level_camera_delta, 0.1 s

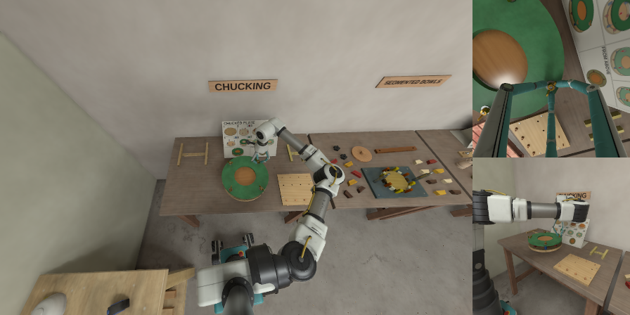R 141 897 529, 0 100 0, 77 0 64, 21, tips 0 -17 199, 14 9 199, -15 9 199. Base. Head -10 58. Camera 1008, 0 85 53, 100 0 0

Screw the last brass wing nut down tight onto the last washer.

R500499500500500500483t500525491i470482486m530482486 B500500500 E500500
